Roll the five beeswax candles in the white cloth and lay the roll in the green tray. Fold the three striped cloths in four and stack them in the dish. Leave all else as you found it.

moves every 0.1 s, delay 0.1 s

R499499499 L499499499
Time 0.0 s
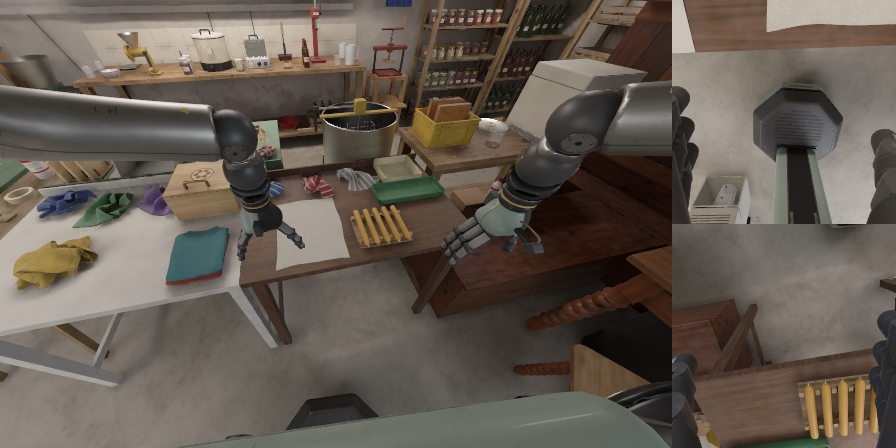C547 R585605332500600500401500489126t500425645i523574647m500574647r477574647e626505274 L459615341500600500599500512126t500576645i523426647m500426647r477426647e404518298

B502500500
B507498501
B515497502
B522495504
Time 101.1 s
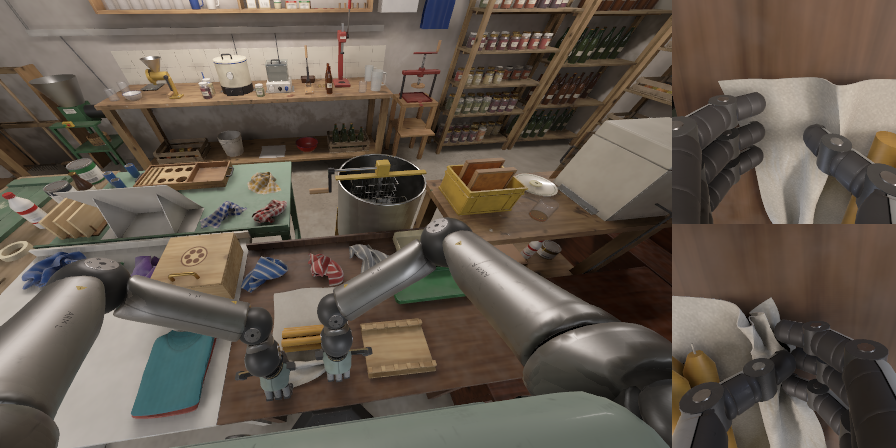C546 R501698292500600497512497401000t500500639i523503643m500511645r477504643e558587322 L461698284501600499488501599028t500524645i523478646m500478646r477478647e399586295

R500502502t500505498i500498499m500490498
hold
Ri500498500
Rt500505498m500489497r500499500
hold
Ri500499500r500499500
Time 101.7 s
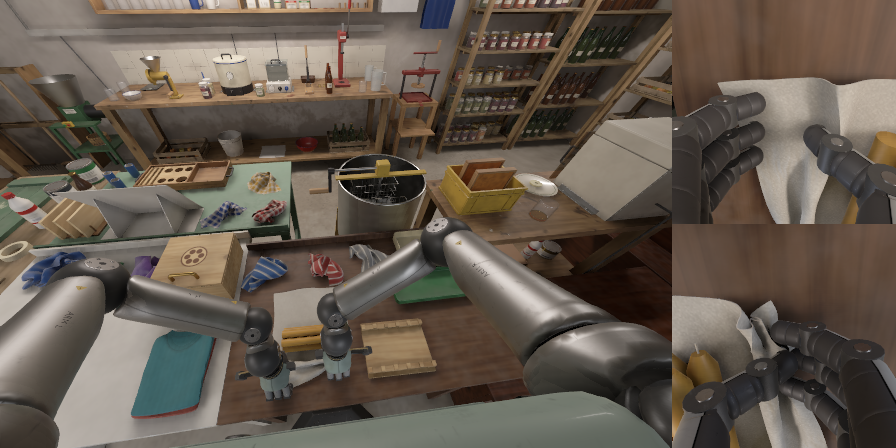C546 R501698292500600497512497401000t500501639i523500643m500511646r477501643e557587322 L461698283501600499488501599028t500524645i523478646m500478646r477478647e399586295

Rt500505498i500499500m500488497r500498500
hold
Ri500499500
Rt500506497i500499500m500487496
L500502500t500501500i500499500
R501503501i500499500r500499500 L500502501t500496499i500502500m500502500r500503499
R501502501 L500502501t500490497i500505499m500505499r500506498
L500502502t500483494i500509497m500509497r500509497
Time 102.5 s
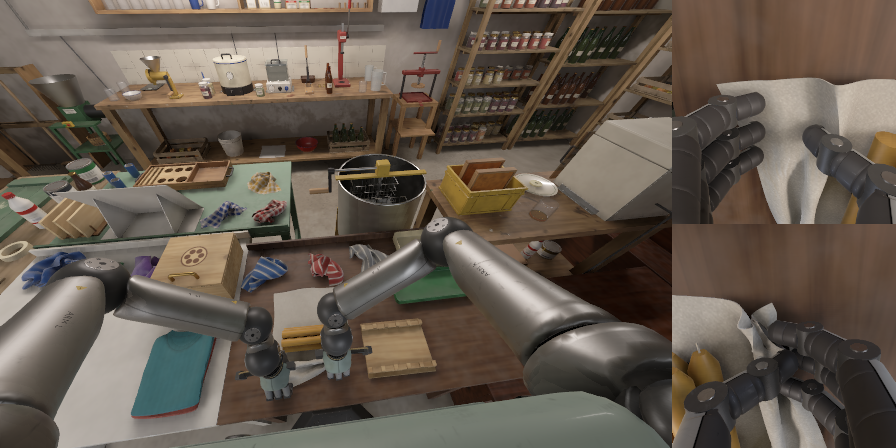C546 R501698292500600497512497401000t500501639i523499643m500511646r477500643e558587322 L461699284501600499488501599024t500521644i523479646m500480646r477480646e399586295

Rt500506497i500499500 L500502502t500483493i500509497m500509497r500509497
Rr500499499 L500502502t500487495i500508498m500508498r500508498
L501501502t500492497m500506499r500506499
Lt500495499i500504500r500505500
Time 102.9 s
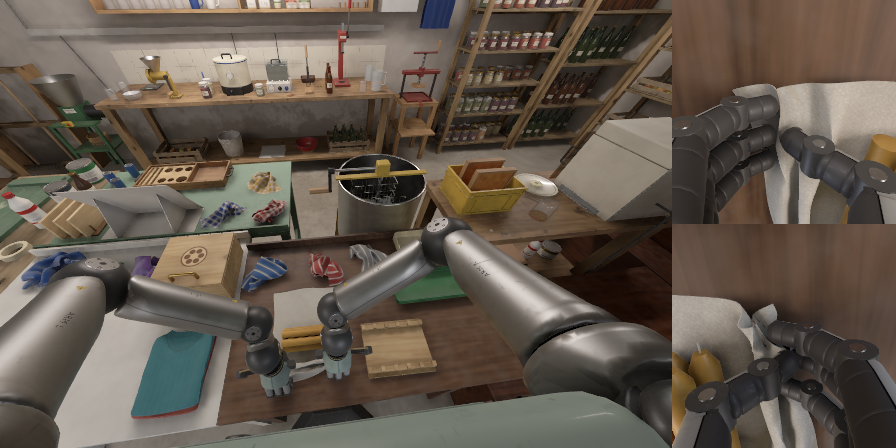C547 R501698292500600497512497401000t500502639i523498643m500512647r477499642e558587322 L461699285501600499488501599000t500505638i523488643m500489643r477489643e399586295

L500501502t500496500i500503500m500504500r500504500
L500502502t500496500i500503500m500505500r500503500
Rt500506497 L500502502t500495499i500503500m500506499r500503499
L500503503t500495499i500503500m500507499r500503500
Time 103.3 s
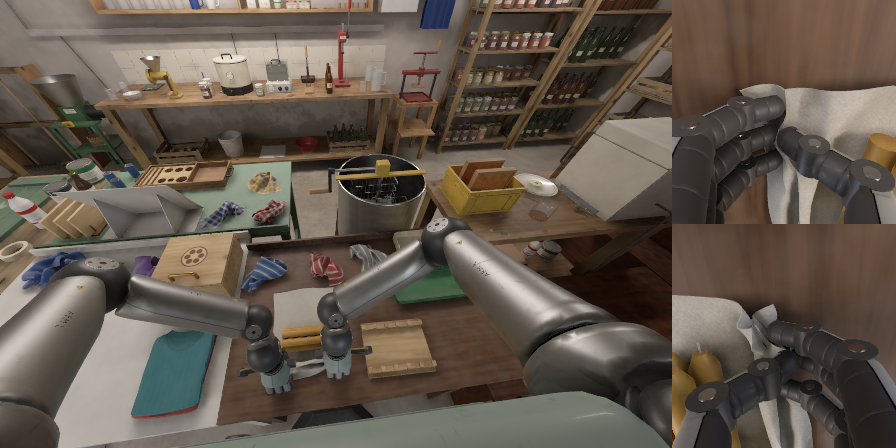C546 R501698292500600497512497401000t500502639i523498643m500512647r477499642e558587322 L461699285501600498488502599000t500504639i523492643m500488644r477493643e399586295

L500503503t500494498i500503500m500508499r500503500
L499502503i500503500
L499503503t500494498i500503500m500510499r500503500
L499503503m500510498
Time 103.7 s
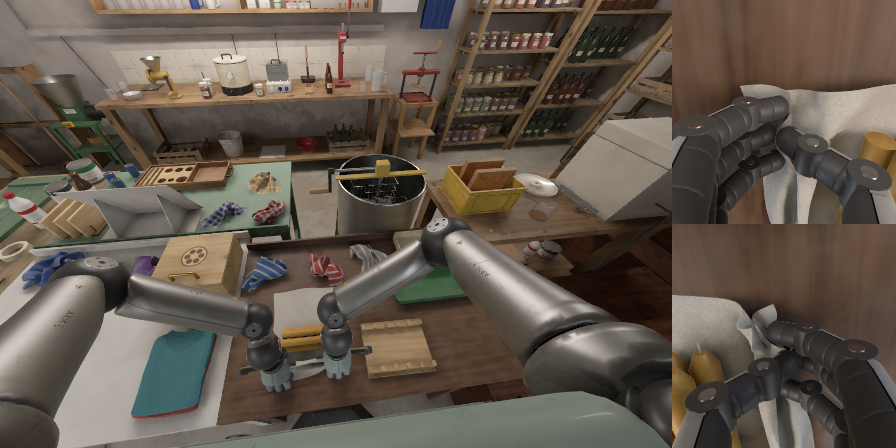C546 R501698292500600497512497401000t500502639i523498643m500512647r477499642e558587322 L461699286501600498488502599000t500503640i523495643m500487645r477495643e399585295

Rm500486495 L499502503t500493497
Lt500492496i500502499m500511497r500502499
Lr500502499
Lm500512497
hold
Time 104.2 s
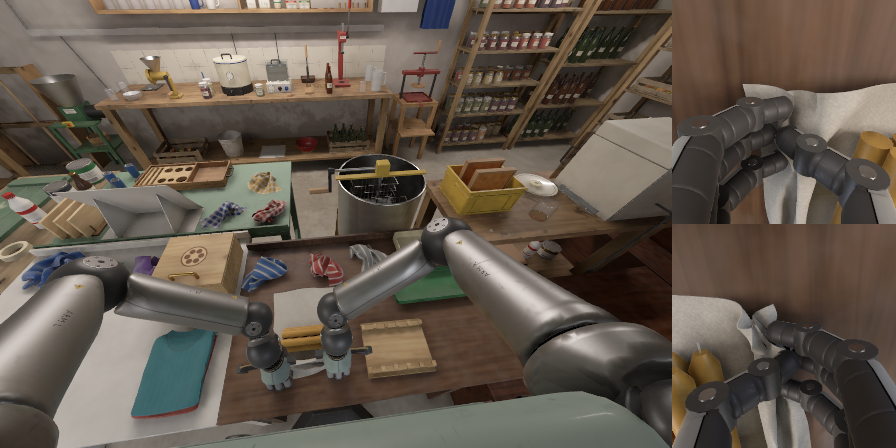C546 R501698292500600497512497401000t500502639i523498643m500512647r477499642e558587322 L461699287501600498488502599000t500503640i523497643m500487646r477498643e399585295

Li500501500
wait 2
R501501501 L500501501t500492496
R501500501 L500500501
R501497501500500499500 L500497500499500500500i500501500r500501500
R500494501499500499500 L500494500t500491496
R499492500498500500500 L500492500499500500500m500512496
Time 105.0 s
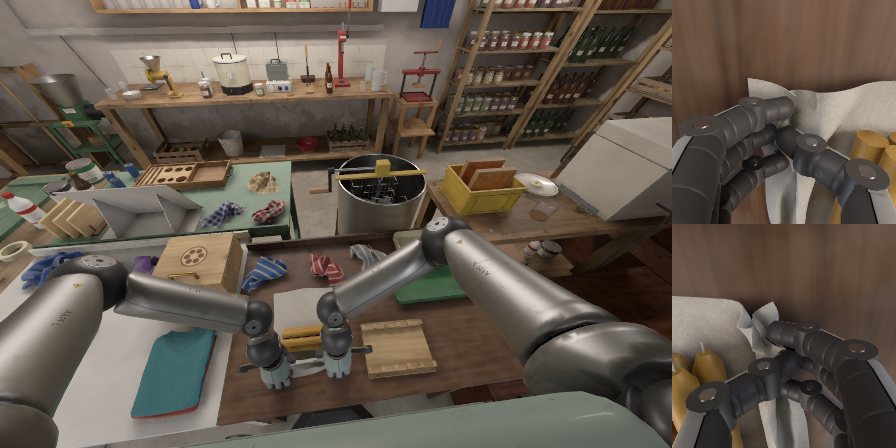C547 R501696292501600496512496401000t500502639i523498643m500512647r477499642e557586321 L461697287501600497488503599000t500503641i523498643m500488647r477499643e399584295

R501491499i500499500 L500490499498500501500i500501500r500501500
R501491499499500500500 L500490499498500501500m500513496
R500491499498500500500 L501490500498500500500t500491495i500501500r500502500
R500491499 L500491501498500500500t500490495i500501500m500514495
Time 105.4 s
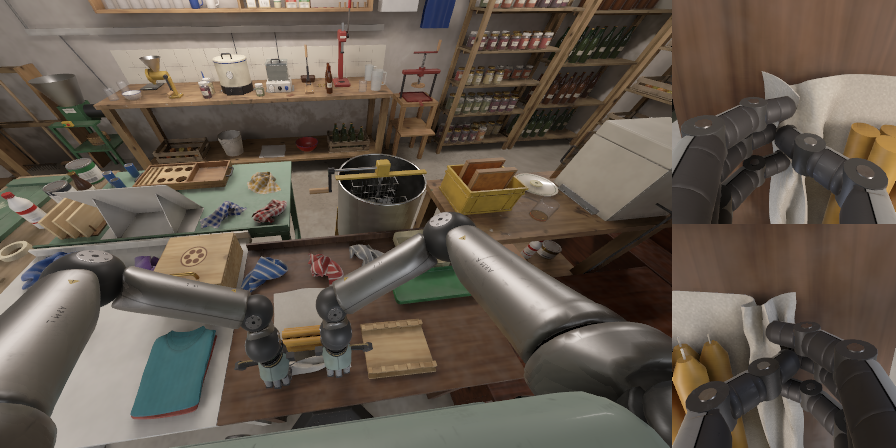C547 R501693292501600493512493401000t500502639i523497643m500512647r477499642e558583323 L461693287501600494488506599000t500503641i523499643m500487647r477499643e398582296

R500493500499500500500t500507497m500485495 L500493500498500500500
R501495500r500499501 L500495499i500501500
R501497499499500499500 L501496499i500501500
R501498499i500499499r500498500 Lt500490495m500515495r500501500
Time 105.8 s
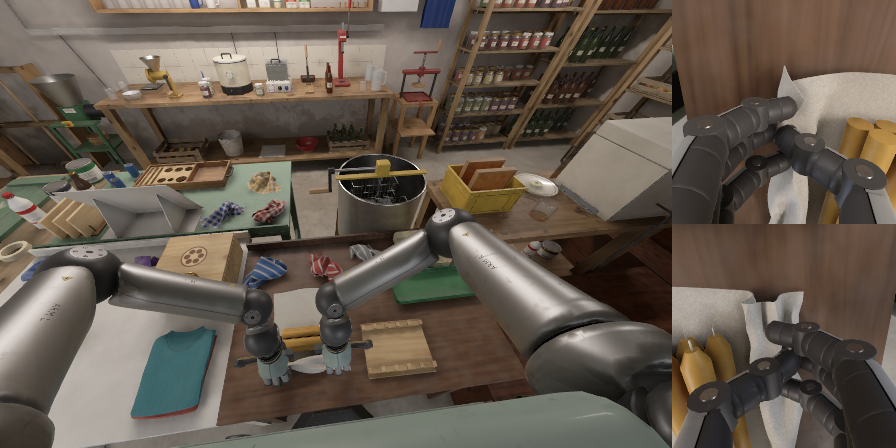C547 R501690292502600492512492401000t500502640i523497643m500512648r477499643e559582323 L461691287501600492488508599000t500503641i523499643m500487647r477500643e398580296

Rt500508496m500484493 Li500501500
Ri500498499
Ri500499500 Lt500489494r500501499
Rr500499500 Li500501500
Lm500516494
Rt500504498i500502501m500486495r500501501 Lr500501500
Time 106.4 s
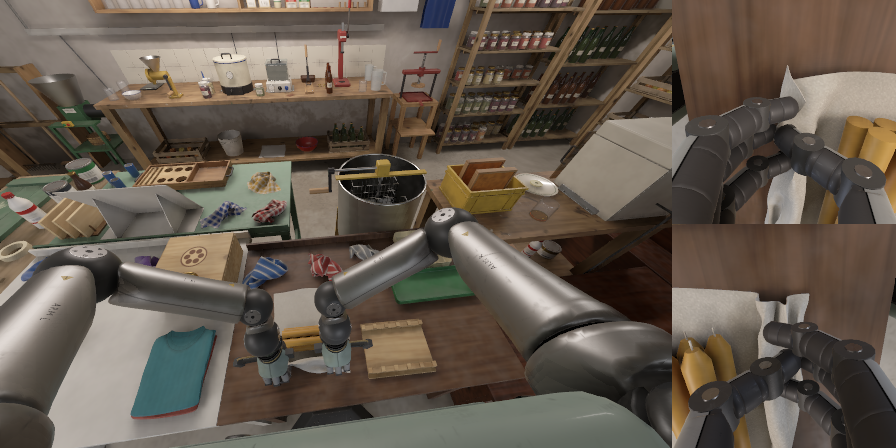C547 R501690292502600492512492401000t500503640i523496642m500512648r477497643e559582323 L461691287501600492488508599000t500502642i523501643m500487648r477502642e398580297

Rt500497501i500505502m500490496r500505502
Rt500494502i500506503m500492497r500506503
R501499498t500489503i500511503m500498498r500511503 Li500501500
R501499497t500481503i500517503m500507499r500516503 Lt500489494
R502500496t500479503i500519502m500510500r500518502
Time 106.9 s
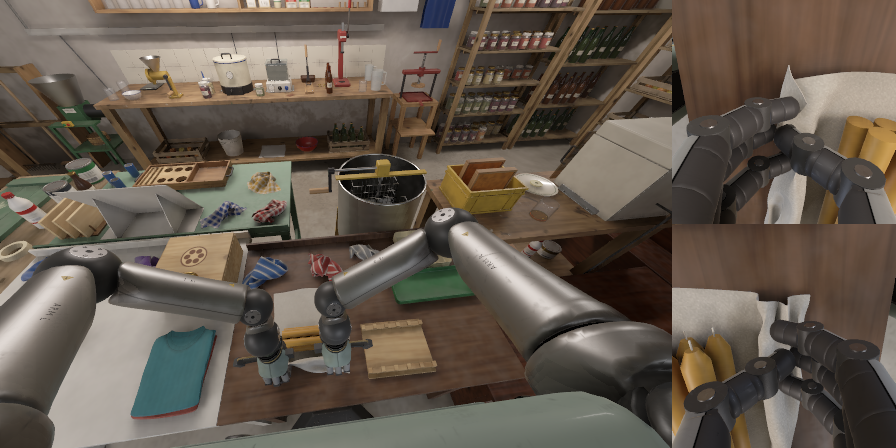C547 R501690292502600492512492401000t500496642i523503645m500511648r477504646e559582323 L461691287501600492488508599000t500502642i523501643m500487648r477502642e398580297

R502500494501500501500t500482502i500515501m500511500r500514501
R502500493t500489501
R503500493t500495500
R503500495501500500500t500498500
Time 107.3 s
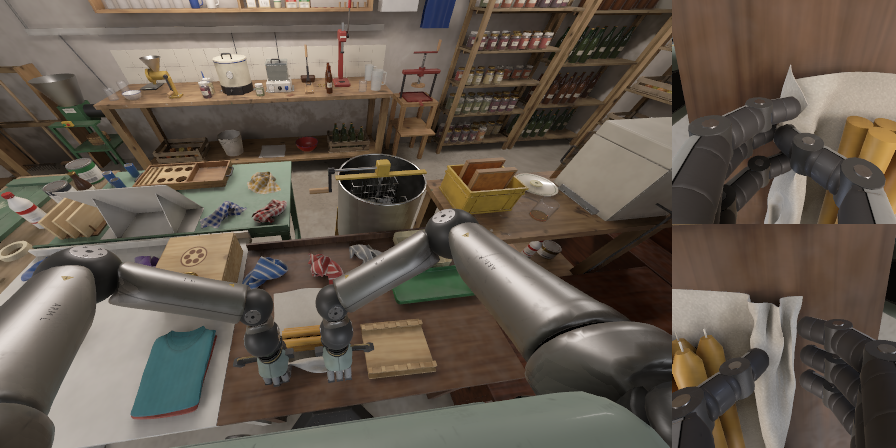C547 R502690290501600493512493401026t500477645i523520647m500521647r477520647e559583323 L461691287501600492488508599000t500502642i523502643m500487648r477502642e398580297

R502500495
R501500496t500501500m500499499
R501500497501500501500
hold
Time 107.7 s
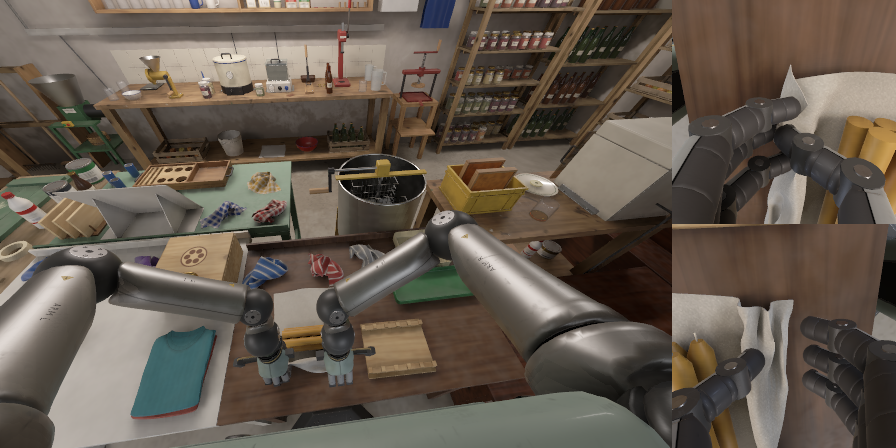C547 R503690288501600494512493401027t500477645i523521647m500521647r477521647e559583323 L461691287501600492488508599000t500502642i523502643m500487648r477502642e398580297

hold
hold
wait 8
R501500499
R501502499
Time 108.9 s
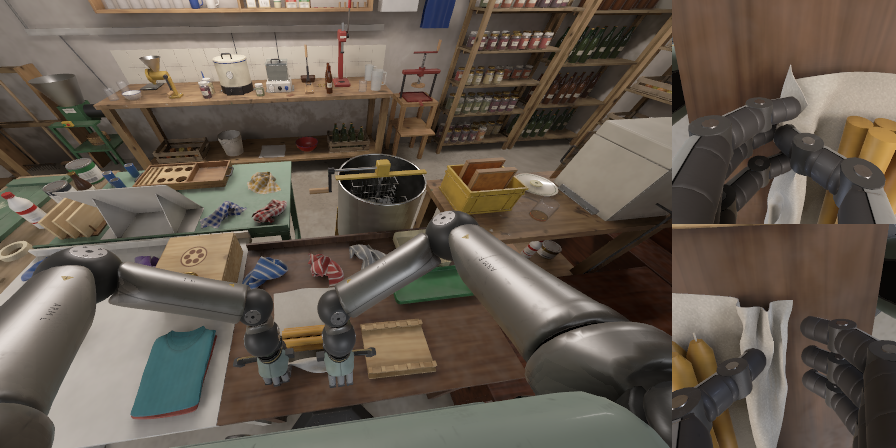C547 R503691288500600494512494401026t500477644i523521647m500521646r477521647e560583323 L461691287501600492488508599000t500502642i523502643m500487648r477502642e398580297

R501503499
R501504498
R501505498
R500506498500500499500
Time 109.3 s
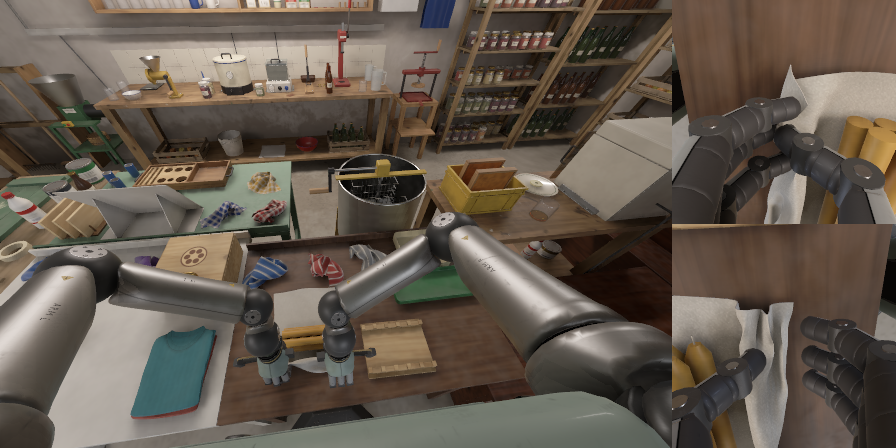C547 R503692288500600494512494401026t500477644i523521647m500521646r477521647e560585322 L461691287501600492488508599000t500502642i523502643m500487648r477502642e398580297

R500506498
R501506498
R501506499
R501505499
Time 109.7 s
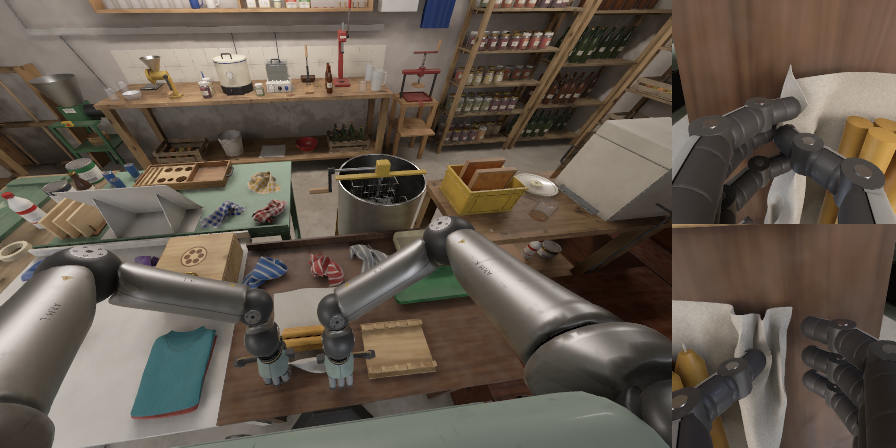C547 R503695287501600494512494401026t500477644i523521647m500521646r477521647e559587321 L461691287501600492488508599000t500502642i523502643m500487648r477502642e398580297

R501503499
R501502499
hold
hold
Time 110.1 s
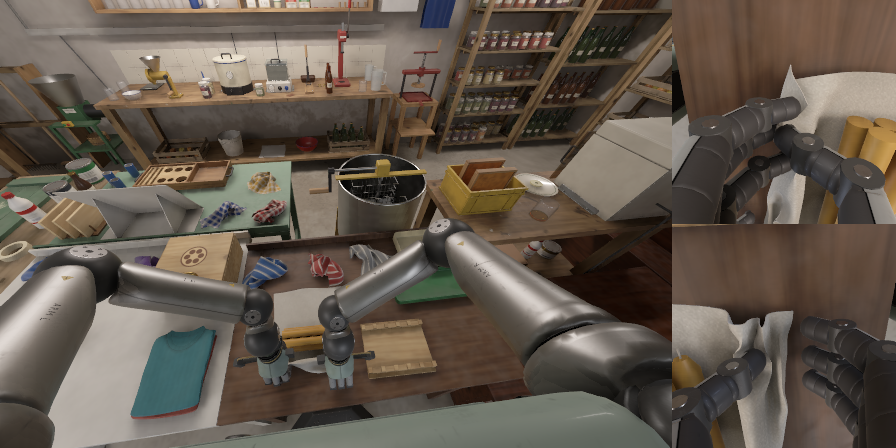C547 R503697287501600494512494401026t500477644i523521647m500521646r477521647e559587321 L461691287501600492488508599000t500502642i523502643m500487648r477502642e398580297

hold
R500500499
R500501499
R501502498
hold
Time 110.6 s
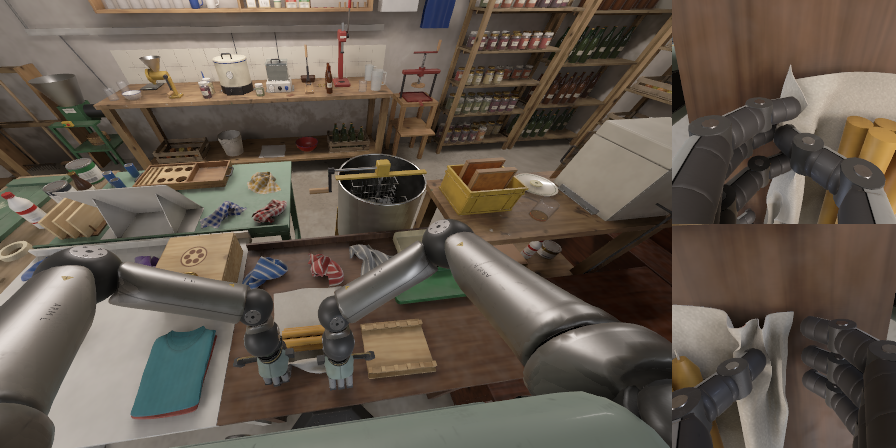C547 R503697287501600494512494401026t500478644i523521647m500521646r477521647e559588321 L461691287501600492488508599000t500502642i523502643m500487648r477502642e398580297

R501502498t500500501
hold
Rt500499501
R501501499
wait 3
Rt500498501
hold
hold
Rt500500501i500499500r500498499
Rt500504499i500497499m500498500r500497499
R500501500t500507498i500496499m500496499r500495499
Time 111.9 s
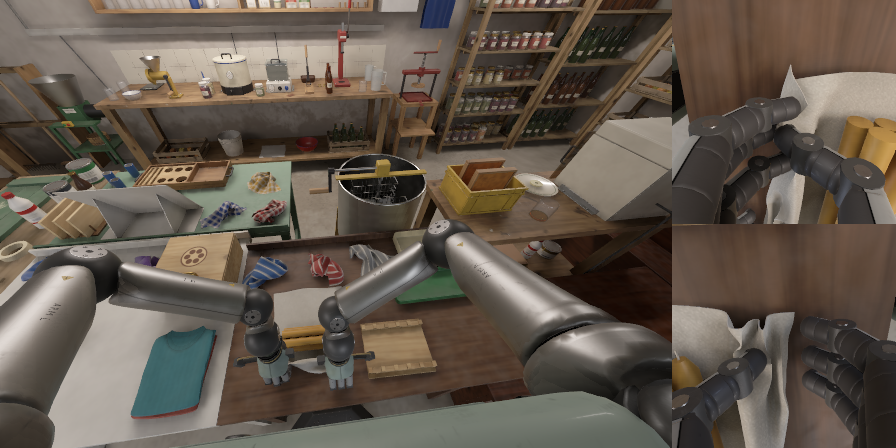C547 R503697288501600495512494401025t500478645i523520647m500521646r477519646e559588321 L461691287501600492488508599000t500502642i523502643m500487648r477502642e398580297

R500501500t500510497i500494499m500495499r500494499
R501501500t500506498i500496499r500496499
R501500501t500507498i500496499m500496499r500496499
Rt500497502i500500501m500500501r500500501
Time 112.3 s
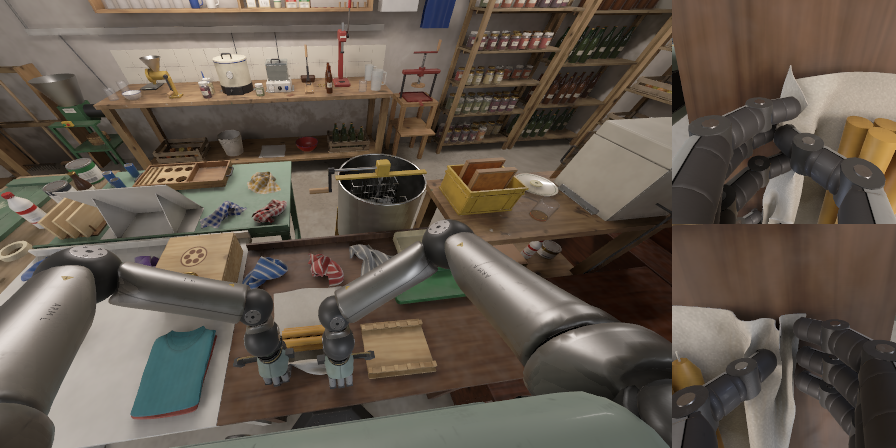C547 R503698288501600494512494401012t500486642i523515645m500516645r477514645e559588321 L461691287501600492488508599000t500502642i523502643m500487648r477502642e398580297

R500500501i500502501m500502501r500502501
R500501501t500499501i500500501m500500501r500500501
Rt500505499i500496499m500496499r500496499
R500502501t500506498
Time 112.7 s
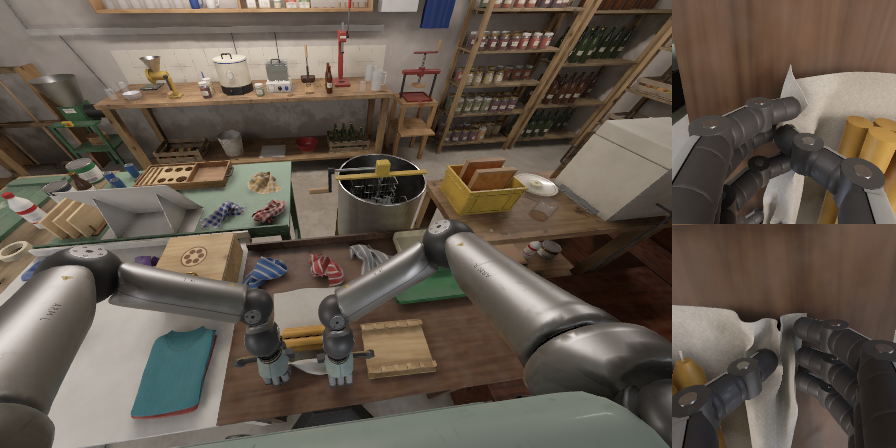C547 R503698289501600494512494401011t500487643i523515646m500516646r477514646e559588321 L461691287501600492488508599000t500502642i523502643m500487648r477502642e398580297

Rt500506498i500495498m500495498r500495498
R501501500
R501501501t500503500i500497500m500497500r500497500
Rt500502500i500498500m500498500r500498500
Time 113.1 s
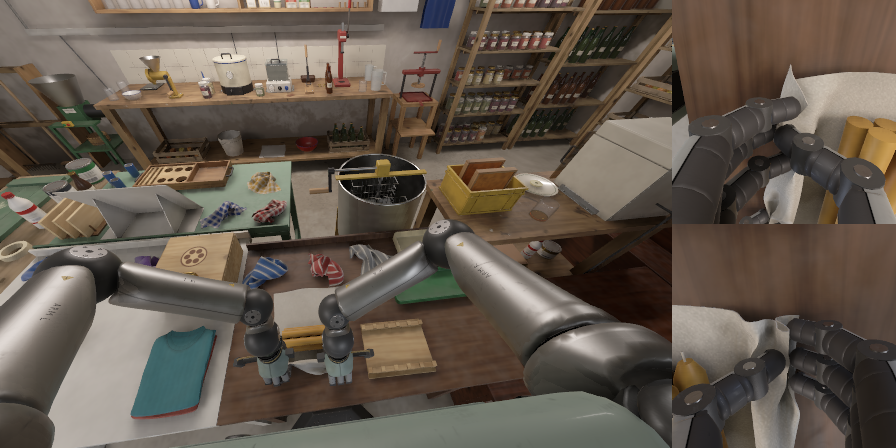C547 R503698289501600494512494401002t500492641i523510644m500511645r477510644e559588321 L461691287501600492488508599000t500502642i523502643m500487648r477502642e398580297

R501501501
R501501502t500502500i500498500m500497500r500497500
hold
Rt500503500
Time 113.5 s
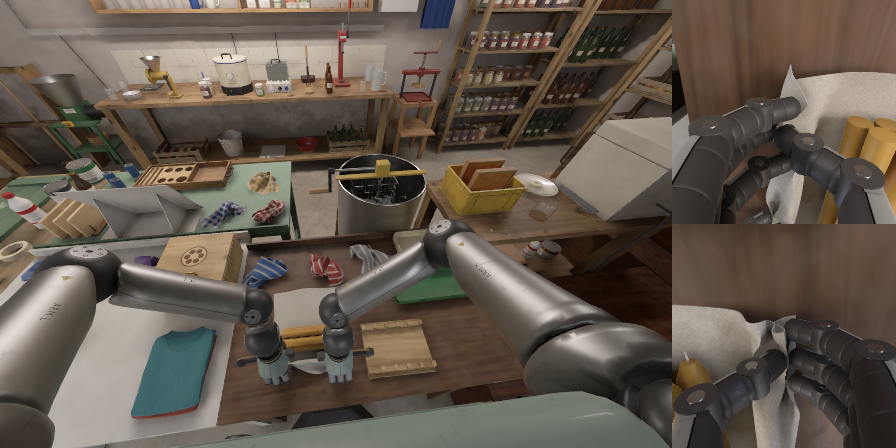C547 R503698290501600494512494401000t500493642i523509645m500511645r477508645e559588321 L461691287501600492488508599000t500502642i523502643m500487648r477502642e398580297

Rt500503499i500498500m500496499r500498500
Rr500498500
Rt500503499i500498500m500495499
Rr500498500
Rt500504499
Ri500499500
Ri500499500m500494499
Rr500498500
Ri500499500
Rt500505498
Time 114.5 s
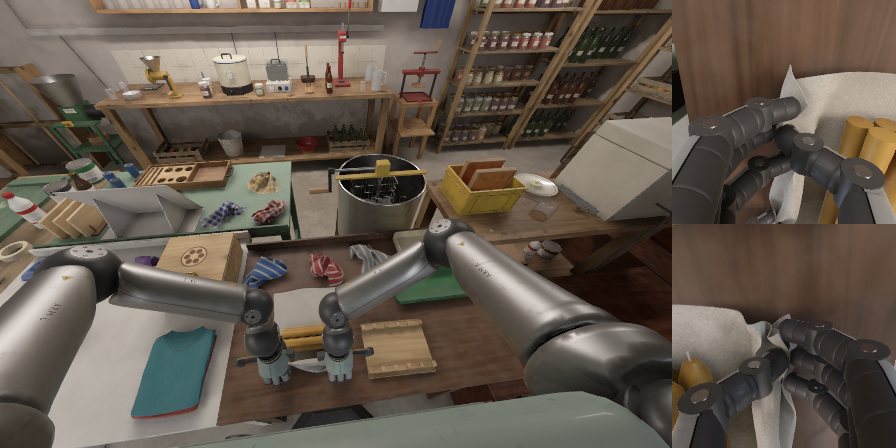C547 R503698290501600494512494401000t500494642i523505645m500511646r477504645e559587321 L461691287501600492488508599000t500502642i523502643m500487648r477502643e398580297

R500499499500500500500r500499499
R500499500i500499500m500493498r500499499
R500498500
R500496500500501500500r500499500
R500493500i500499500
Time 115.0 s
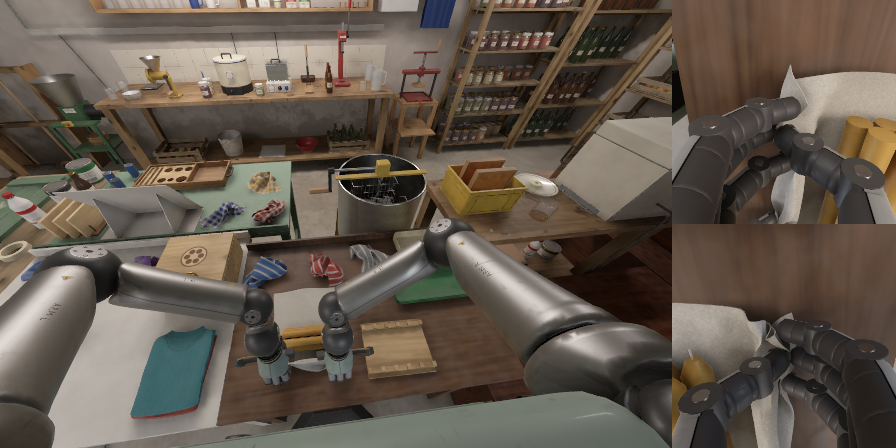C547 R502697290501600493512493401000t500495642i523505645m500512647r477504644e559587321 L461691287501600492488508599000t500502642i523502643m500487648r477502643e398580296

R500491500499500500500
R500491501
R500491501t500505498
R500492501
